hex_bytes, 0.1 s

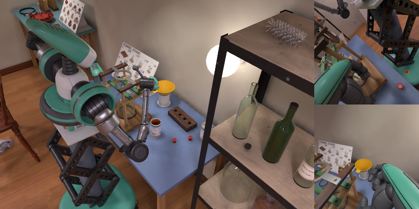R -64 933 1211, -42 81 41, 68 -1 73, 24, tips 16 20 107, 17 74 108, 6 44 74, -10 40 66, -21 40 60. L -404 1107 1476, 1 100 0, -47 1 88, 42, tips 15 -18 125, 24 -75 125, 6 -76 125, -10 -40 67, -22 -39 60. Base. Camera 2045, 0 66 75, 100 -1 0

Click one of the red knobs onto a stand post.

7427CA7AA800800800C0280080080080080080080080080080080080080080080086C7E48FD7F480283E8F4800800800800800800800800800800800800800800800800800800
